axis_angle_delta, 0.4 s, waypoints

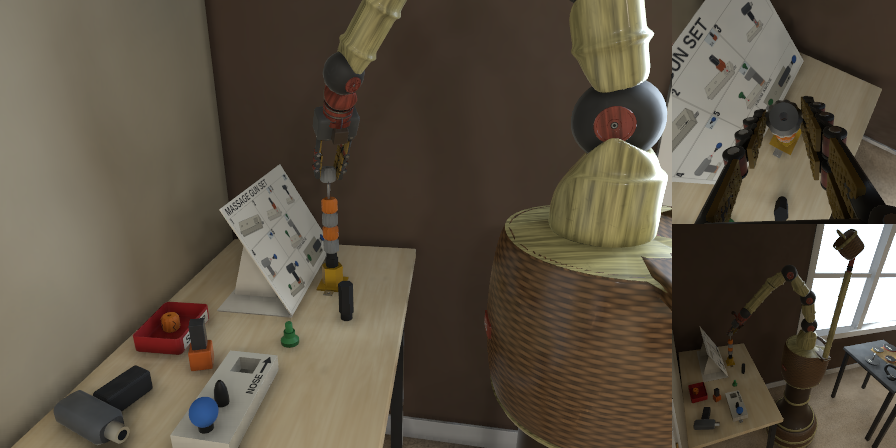R 549 -325 1076, 23 -50 -83, -90 -43 1, 38. Base. Camera 340 821 1370, 16 -92 -35, -99 -15 -4

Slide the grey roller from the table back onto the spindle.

position: 0.0 -0.1 -3.1; rotation: -0.97 0.18 -0.15 0.1; gripper: 3.0
base: 0.0 0.0 0.0
